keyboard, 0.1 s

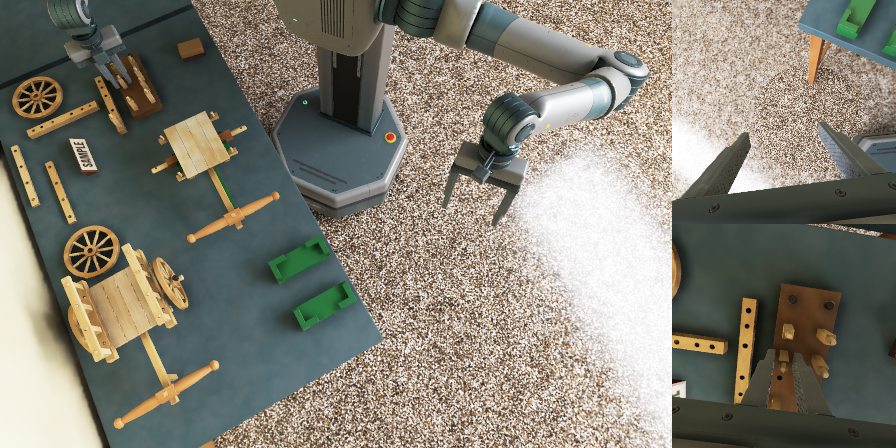R -619 1083 787, 0 100 0, 87 0 48, 26. L 292 916 330, -2 95 -30, -90 11 41, 100. Base. Camera 1136, 0 95 31, 100 0 0

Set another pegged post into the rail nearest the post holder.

R> f1 x26
